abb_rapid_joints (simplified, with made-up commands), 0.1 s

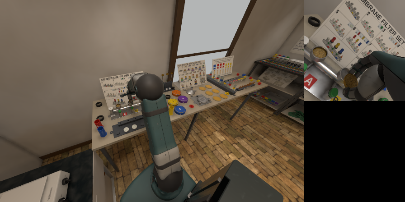R joints 16 27 99 18 0, 650 -151 135, -1 0 -100, 96 -27 -1, 33, tips 15 22 124, 24 70 125, 6 70 125. Torso joints 549. Base. Head -38 41. Camera 6 121 709, 60 -47 -65, -62 -79 0
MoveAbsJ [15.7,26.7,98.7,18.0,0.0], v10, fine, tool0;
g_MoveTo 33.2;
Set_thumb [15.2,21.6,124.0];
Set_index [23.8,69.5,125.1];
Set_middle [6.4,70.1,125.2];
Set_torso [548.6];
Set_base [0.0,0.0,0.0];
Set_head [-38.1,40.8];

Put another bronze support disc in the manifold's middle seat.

MoveAbsJ [15.3,32.7,91.6,18.6,-0.1], v300, fine, tool0;
g_MoveTo 18.3;
Set_thumb [16.1,32.6,122.0];
Set_index [23.0,64.5,124.1];
Set_middle [6.4,64.8,123.5];
